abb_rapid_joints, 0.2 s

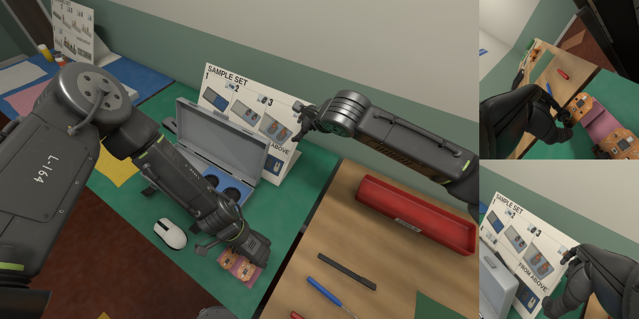R joints 59 49 -64 112 39 -72 88, 568 -159 249, 13 36 -93, 94 -35 0, 42, tips 13 2 100, 13 77 100, 5 37 62, -8 34 55, -18 33 50. L joints 95 5 -144 114 20 -3 33, 279 -40 73, 14 -10 -99, 59 81 0, 20, tips 13 -16 105, 13 -59 105, 6 -38 53, -8 -35 48, -18 -34 43. Torso joints 819. Base. Head 0 52. Camera 129 -1 682, 61 0 -79, 0 -100 0
T_ROB_R: MoveAbsJ [59.0,49.2,-64.5,112.0,38.6,-71.5,88.1], vmax, fine, tool0;
T_ROB_R: g_MoveTo 42.2;
T_ROB_R: Set_thumb [12.8,1.9,99.9];
T_ROB_R: Set_index [13.0,76.7,100.4];
T_ROB_R: Set_middle [5.5,36.8,62.1];
T_ROB_R: Set_ring [-8.1,33.7,55.4];
T_ROB_R: Set_little [-17.6,32.7,50.0];
T_ROB_L: MoveAbsJ [94.5,5.1,-143.9,113.9,20.3,-3.2,33.5], vmax, fine, tool0;
T_ROB_L: g_MoveTo 19.8;
T_ROB_L: Set_thumb [12.8,-16.0,104.6];
T_ROB_L: Set_index [12.8,-59.0,105.4];
T_ROB_L: Set_middle [5.6,-37.8,53.0];
T_ROB_L: Set_ring [-8.0,-34.8,48.0];
T_ROB_L: Set_little [-18.1,-34.0,43.2];
Set_torso [819.2];
Set_base [0.0,0.0,0.0];
Set_head [0.0,52.1];

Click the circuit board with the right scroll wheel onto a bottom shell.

T_ROB_R: Set_thumb [12.7,1.9,99.9];
T_ROB_R: Set_index [13.1,75.8,100.8];
T_ROB_R: Set_middle [5.5,37.1,61.3];
T_ROB_R: Set_ring [-8.1,33.7,55.6];
T_ROB_R: Set_little [-18.2,32.7,49.4];
T_ROB_L: MoveAbsJ [94.9,4.9,-143.7,114.2,20.5,-3.3,33.7], vmax, fine, tool0;
T_ROB_L: g_MoveTo 4.8;
T_ROB_L: Set_thumb [13.0,-26.0,102.7];
T_ROB_L: Set_index [13.9,-49.5,103.4];
T_ROB_L: Set_middle [5.6,-37.8,52.9];
T_ROB_L: Set_ring [-9.0,-35.8,47.0];
T_ROB_L: Set_little [-18.1,-35.1,42.2];
Set_base [0.1,0.1,0.0];
Set_head [-0.1,52.1];
